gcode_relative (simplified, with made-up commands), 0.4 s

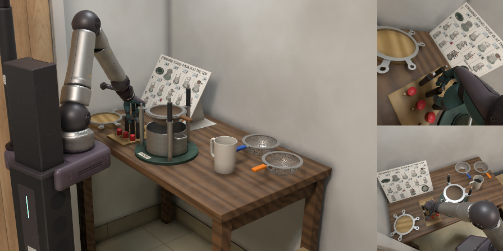R 561 184 86, 0 0 -100, 98 21 0, 24, tips 15 28 124, 24 66 125, 6 66 126, -10 40 66, -21 39 60. Base. Camera -1103 -1334 937, 75 55 -36, 59 -81 1

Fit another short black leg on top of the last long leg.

G91 G1 X-0.9 Y-0.2 Z-0.5 A0.0 B0.0 C0.0 S21.5
M100 (thumb) -0.2 1.5 0.0
M100 (index) 0.0 -2.0 0.0
M100 (middle) 0.0 -3.5 0.1
